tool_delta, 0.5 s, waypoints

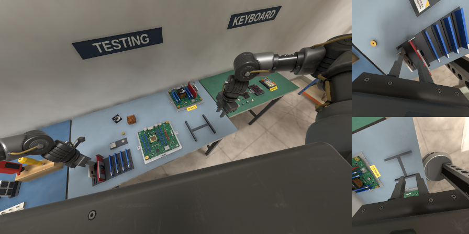R 252 545 382, 0 100 0, 33 0 -94, 28. L -494 697 148, 1 100 0, 93 -1 -37, 38. Base. Camera 813, 0 84 55, 100 0 0

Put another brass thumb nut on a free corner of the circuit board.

R499500500500500500500 L492380537501499476500 B500500500
